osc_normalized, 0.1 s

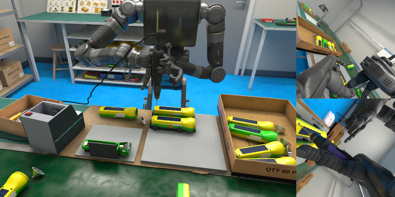R 469 -3 988, 83 55 -5, -55 83 -10, 20, tips 120 -2 27, 20 36 83, 5 31 82, -14 37 82, -27 34 82. L 354 0 918, 89 -45 -5, -45 -89 0, 55, tips 15 1 124, 15 -94 126, 6 -43 74, -10 -40 66, -21 -39 59. Camera 1252 2 1322, -86 -9 -50, -10 99 1

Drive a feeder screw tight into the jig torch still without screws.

[-0.002, 0.001, -0.004, 0.000, 0.000, 0.000, 0.61, 0.000, 0.000, 0.000, 0.000, 0.000, 0.000, 0.000, 0.000, 0.000, 0.000, 0.000, 0.000, 0.000, 0.000, 0.000, 0.000, 0.000, 0.000, 0.000, 0.000, 0.000, -0.13, 0.000, 0.000, 0.000, 0.000, 0.000, 0.000, 0.000, 0.000, 0.000, 0.000, 0.000, 0.000, 0.000, 0.000, 0.000]
